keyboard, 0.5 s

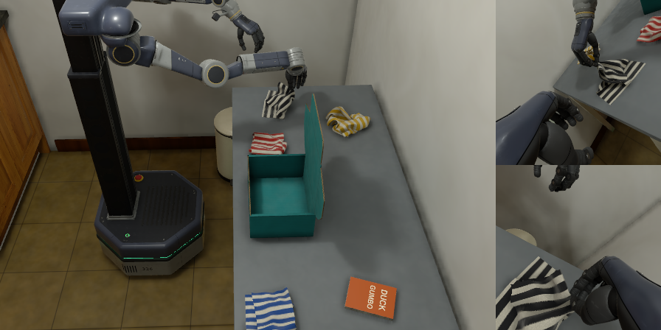R 165 1153 1659, 1 100 5, 16 -5 99, 0, tips 15 43 122, 21 56 125, 4 54 124, -13 52 122, -28 53 110. L 5 1103 1865, 12 99 -7, -87 14 47, 43, tips 15 -18 124, 21 -75 125, 4 -76 126, -13 -76 122, -28 -78 109. Base. Camera 2044, 0 69 72, 100 0 0

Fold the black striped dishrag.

R> d13 f5 w1 i2 e15 L> x1
